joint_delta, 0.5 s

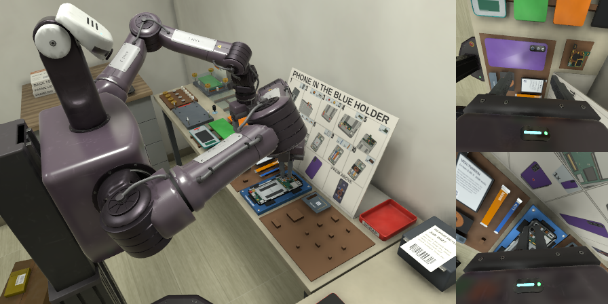R joints 104 -1 -115 67 -72 22 113, 542 20 34, 0 -1 -100, 71 -70 0, 11. L joints 125 34 -131 94 -68 27 55, 527 223 96, 0 0 -100, 100 0 0, 81. Torso joints 676. Base. Camera 75 -651 723, 31 75 -58, 88 -45 -11

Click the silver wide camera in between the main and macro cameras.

R498498507510498493512500 B500500500
